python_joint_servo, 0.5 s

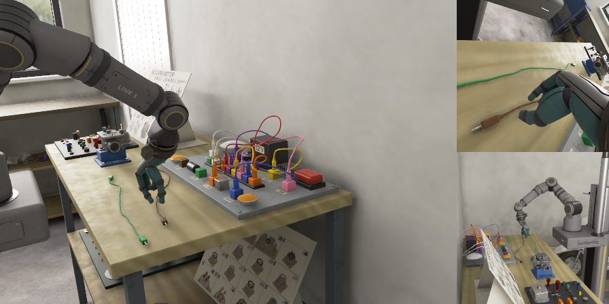R joints 69 51 59 106 -21 61 -116, 401 -80 39, 12 -13 -98, -38 91 -17, 12, tips 12 22 104, 13 57 105, 5 36 62. Torso joints 578. Base. Camera 137 -942 378, 45 85 -26, 87 -48 -6
arm.servo_j([1.197, 0.885, 1.024, 1.858, -0.375, 1.062, -2.031])
arm.gripper.move(0.012)
arm.move_thumb(0.012, 0.022, 0.104)
arm.move_index(0.013, 0.057, 0.105)
arm.move_middle(0.005, 0.036, 0.062)
torso.move(0.578)
base.move(0.000, 0.000, 0.000)

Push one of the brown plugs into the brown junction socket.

arm.servo_j([0.896, 0.900, 0.907, 1.665, -0.541, 1.373, -2.016])
